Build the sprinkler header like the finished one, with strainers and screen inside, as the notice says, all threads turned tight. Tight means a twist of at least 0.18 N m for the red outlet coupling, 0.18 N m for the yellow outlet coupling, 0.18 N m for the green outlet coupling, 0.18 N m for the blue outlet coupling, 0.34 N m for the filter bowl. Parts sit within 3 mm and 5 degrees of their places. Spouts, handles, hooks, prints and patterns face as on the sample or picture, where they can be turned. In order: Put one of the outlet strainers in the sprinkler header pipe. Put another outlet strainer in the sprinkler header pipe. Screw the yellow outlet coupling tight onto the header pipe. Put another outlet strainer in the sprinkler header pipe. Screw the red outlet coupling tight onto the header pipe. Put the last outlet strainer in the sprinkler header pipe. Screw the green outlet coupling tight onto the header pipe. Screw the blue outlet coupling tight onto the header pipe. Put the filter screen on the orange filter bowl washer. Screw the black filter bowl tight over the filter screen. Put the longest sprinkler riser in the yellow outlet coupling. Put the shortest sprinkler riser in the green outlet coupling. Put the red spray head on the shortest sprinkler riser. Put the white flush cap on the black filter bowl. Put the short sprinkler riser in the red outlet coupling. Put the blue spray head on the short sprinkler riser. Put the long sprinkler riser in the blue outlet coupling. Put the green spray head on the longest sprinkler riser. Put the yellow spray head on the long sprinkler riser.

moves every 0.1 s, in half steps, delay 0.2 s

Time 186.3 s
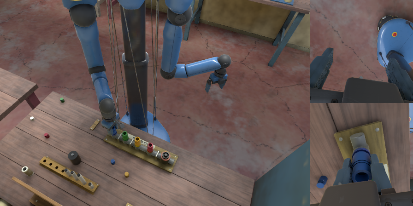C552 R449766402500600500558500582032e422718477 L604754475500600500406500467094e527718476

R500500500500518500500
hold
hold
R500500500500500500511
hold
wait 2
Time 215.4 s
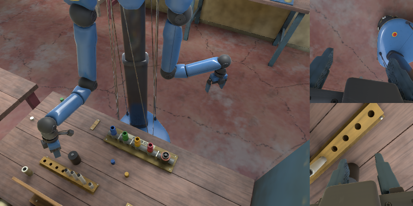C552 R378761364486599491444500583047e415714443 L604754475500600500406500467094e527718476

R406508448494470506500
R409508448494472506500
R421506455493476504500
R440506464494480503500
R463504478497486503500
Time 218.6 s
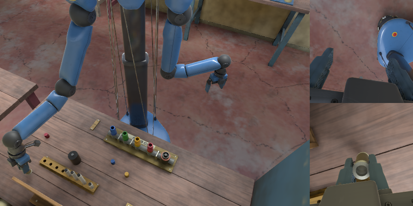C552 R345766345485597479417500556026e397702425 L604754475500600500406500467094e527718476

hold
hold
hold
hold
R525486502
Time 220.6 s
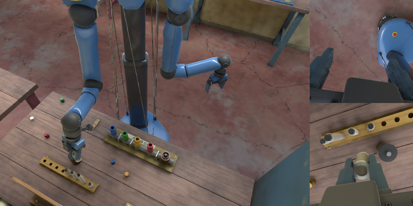C552 R418744353486597478415500553026e426714442 L604754475500600500406500467094e527718476

R606506511
R605506512500498497500
R605508512500498497500
R605506510
R605506510500498500500
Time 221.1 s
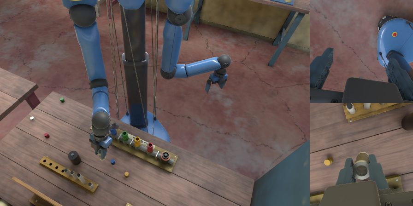C552 R445745356487597478414500551026e432714443 L604754475500600500406500467094e527718476

R605508512
R605506512501498499500
R605506512
R605506512499498499500
R605506512499496499500
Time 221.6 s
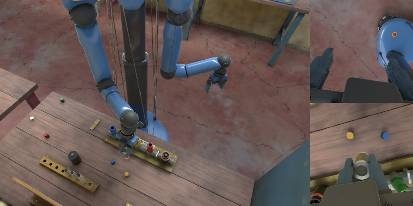C552 R474748359487597478414500550026e443711439 L604754475500600500406500467094e527718476

R605506510
R605506510
R603504511
R599504513501498499500
R581504509
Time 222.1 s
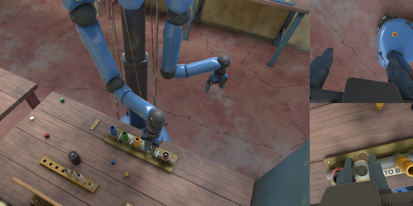C552 R504750363487597477413500549026e457704434 L604754475500600500406500467094e527718476

R555502506
R527500504
R507500501499498499500
hold
hold
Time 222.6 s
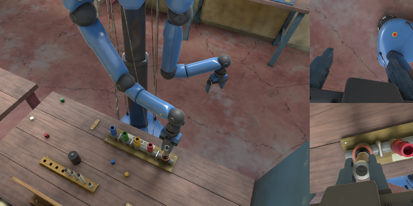C552 R523751365487597478412500548026e470696430 L604754475500600500406500467094e527718476

R500498500
hold
hold
hold
hold
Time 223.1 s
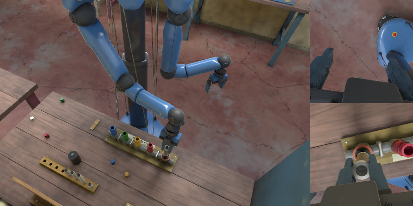C552 R523751365488597477412500547026e469697431 L604754475500600500406500467094e527718476

R500508500
R501516499
R501516499
R500514500
R499516501
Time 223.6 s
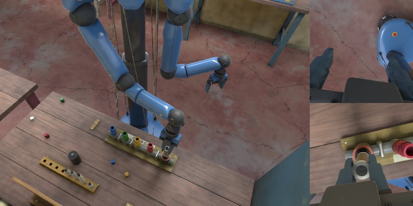C552 R523753365488597477412500547026e470696430 L604754475500600500406500467094e527718476

R500518500
R500518500
R500518500
hold
R500502500
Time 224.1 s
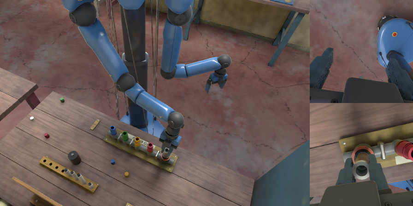C552 R523758365488597477412500547026e470696430 L604754475500600500406500467094e527718476

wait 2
R500502500500500500540
R500502500500500500540
R500502500500500500540
R500502500500500500540
R500500500500500500533
hold
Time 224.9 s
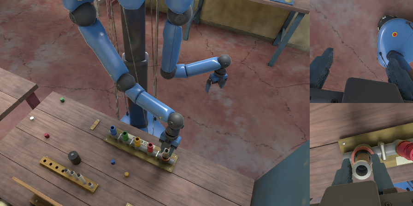C552 R523759365488597477412500547043e470696430 L604754475500600500406500467094e527718476

hold
hold
R500484500
R497456500
R476446499501496499500
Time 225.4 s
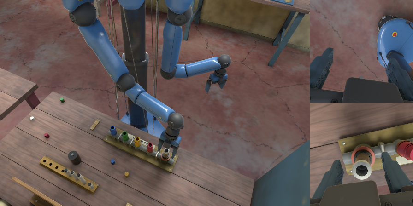C552 R523758365488597477412500547069e470696430 L604754475500600500406500467094e527718476

R439458500504488499500
R411476500506484497500
R395492499506482497500
R391502500507480498500
R391506500506480500500
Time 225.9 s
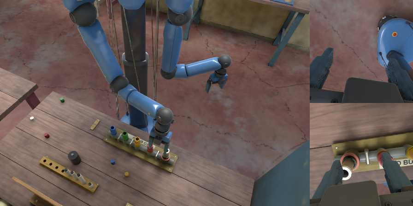C552 R509748364492597479408501539069e461703433 L604754475500600500406500467094e527718476

R395508499506480500500
R397510500506480500500
R397512500506480500500
R394512500507480501500
R393514502507480501500
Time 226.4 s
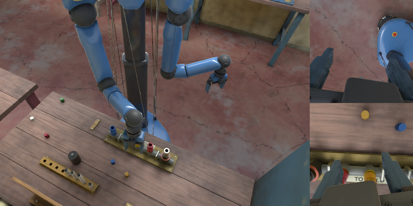C552 R479750364497599483402501520069e443712440 L604754475500600500406500467094e527718476

R394516500506480500500
R395514499506480500500
R394514500507480501500
R394514500507480501500
R394516500507480501500
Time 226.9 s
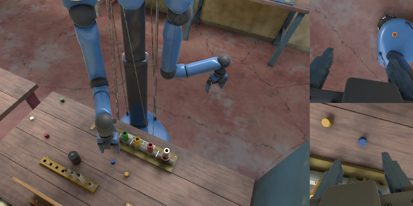C552 R449754364501599489400501500069e431715446 L604754475500600500406500467094e527718476

R397516500506480503500
R394514500506480503500
R394514500506480503500
R395514499506480503500
R408512500506482503500
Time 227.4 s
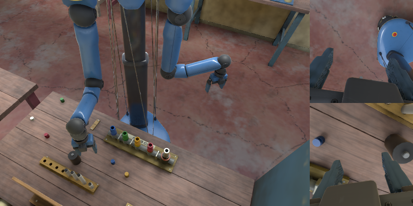C552 R419758365502600496402501481069e424715446 L604754475500600500406500467094e527718476

R429508501504486504500
R456506499503492503500
R483500497
hold
R501500501
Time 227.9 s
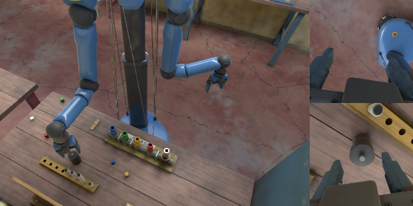C552 R400761364501600500405501469069e418713441 L604754475500600500406500467094e527718476

hold
R500510500
R500530500
R501548501
R501558501
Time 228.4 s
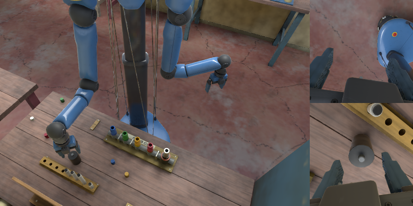C552 R400763364500600500405500469069e418713441 L604754475500600500406500467094e527718476

R500560500
R500558500
R500550500
R500536500
R500520500
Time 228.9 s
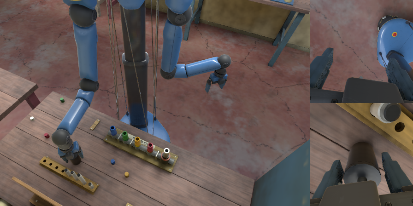C552 R400779365500600500405500469069e419714442 L604754475500600500406500467094e527718476

hold
hold
hold
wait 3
R499502501
hold
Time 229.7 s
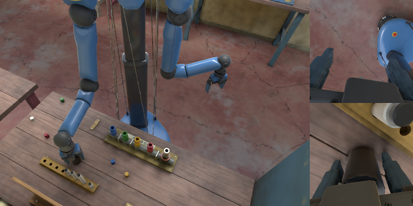C552 R400783365500600500405500469069e419714442 L604754475500600500406500467094e527718476

R500500500
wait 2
R500500500500500500460
R500500500500500500460
R500498500500500500460
hold
R500500500500500500460
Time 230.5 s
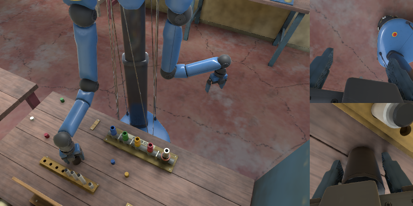C552 R400783365500600500405500469065e418714442 L604754475500600500406500467094e527718476

R500500500500500500490
R500498500500500500490
R499484501500500500490
R501468501500498500500
R513458501500496500500
R524456501500492500500
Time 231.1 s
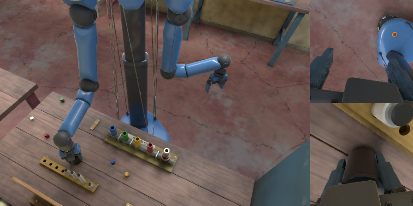C552 R400782365500600500405500469051e419714442 L604754475500600500406500467094e527718476

R528468500500490500500
R525484500500492500500
R514494500500496500500
hold
hold
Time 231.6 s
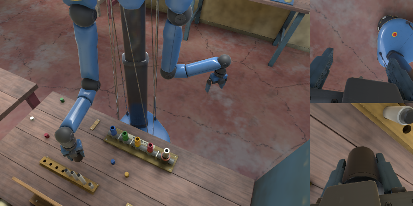C552 R406773365500600500407500462051e420714444 L604754475500600500406500467094e527718476

hold
R527490501500490500500
R558482500500480500500
R582474502500474500500
R596470501500470500500
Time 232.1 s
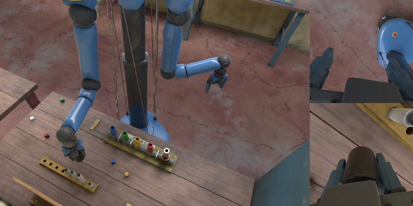C552 R410771365500600500410500457051e422715444 L604754475500600500406500467094e527718476

R602468501500466500500
R602468501501466499500
R602468501501466499500
R600468500501466499500
R603468500500466497500
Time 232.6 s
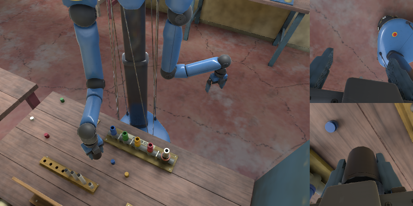C552 R434764365499600500425499434051e427715444 L604754475500600500406500467094e527718476

R603468500499466499500
R602468501500468500500
R602468501501468499500
R602468501501466499500
R602470501500466500500
